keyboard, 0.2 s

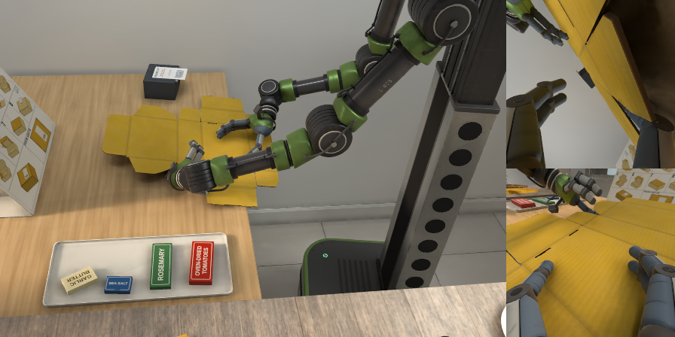R -6 1076 1403, -73 28 -62, -68 -15 72, 110, tips 0 -64 145, 12 63 147, -12 63 146. L -151 1042 1293, -7 22 97, -68 70 -21, 71, tips 0 45 146, 12 -43 146, -12 -43 146. Base. Camera 1096, 3 64 77, 100 -5 0

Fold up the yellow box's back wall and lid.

R> f2 l5 x2 L> d5 r10 w9 i4 e2 x1
